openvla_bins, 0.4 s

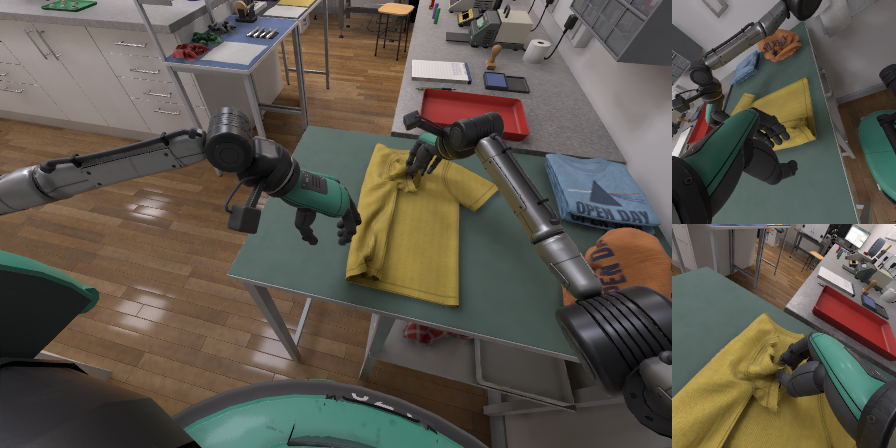R 185 -129 664, -24 57 79, 15 -78 61, 0, tips 17 46 122, 22 60 126, 4 56 125, -13 53 122, -28 54 109. L -14 24 463, 1 61 79, -99 9 -5, 34, tips 15 -22 124, 21 -71 125, 4 -72 126, -12 -72 122, -28 -73 109. Base. Head 15 50. Camera 1383, -1 -61 -79

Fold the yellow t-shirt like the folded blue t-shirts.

117 129 125 126 135 123 0 128 128 128 128 128 128 128 128 128 128 128 128 128 128 128 128 128 128 128 128 128 91 128 128 128 128 128 128 128 128 128 128 128 128 128 128 128 128 128 128 128 128
